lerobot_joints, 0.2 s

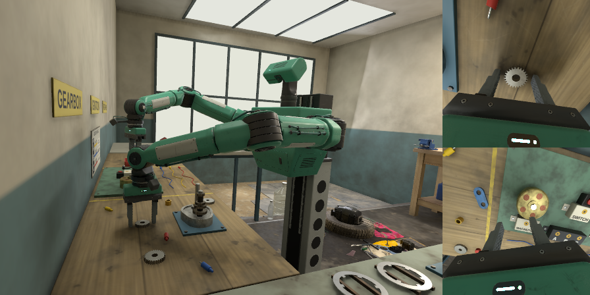R joints 117 34 -125 79 -64 77 20, 689 -268 171, 0 0 -100, 26 -97 0, 50. L joints 93 15 -111 62 -77 74 -47, 732 94 15, 0 0 -100, 100 -4 0, 61. Torso joints 553. Base. Camera 900 876 360, -49 -86 -12, -87 49 5
{"right_j1.pos": 117.1, "right_j2.pos": 34.3, "right_j3.pos": -124.9, "right_j4.pos": 79.4, "right_j5.pos": -64.2, "right_j6.pos": 76.9, "right_j7.pos": 20.3, "right_grip.pos": 46, "left_j1.pos": 93.0, "left_j2.pos": 14.6, "left_j3.pos": -110.9, "left_j4.pos": 61.9, "left_j5.pos": -77.4, "left_j6.pos": 73.6, "left_j7.pos": -47.4, "left_grip.pos": 55, "t1.pos": 553.2, "forward.pos": 0.0, "left.pos": 0.0, "turn_left.pos": 0.0}

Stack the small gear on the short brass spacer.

{"right_j1.pos": 117.1, "right_j2.pos": 34.3, "right_j3.pos": -124.9, "right_j4.pos": 79.4, "right_j5.pos": -64.2, "right_j6.pos": 76.9, "right_j7.pos": 20.3, "right_grip.pos": 46, "left_j1.pos": 93.0, "left_j2.pos": 14.7, "left_j3.pos": -110.9, "left_j4.pos": 62.0, "left_j5.pos": -77.4, "left_j6.pos": 73.6, "left_j7.pos": -47.3, "left_grip.pos": 19, "t1.pos": 553.1, "forward.pos": 0.0, "left.pos": 0.0, "turn_left.pos": 0.0}
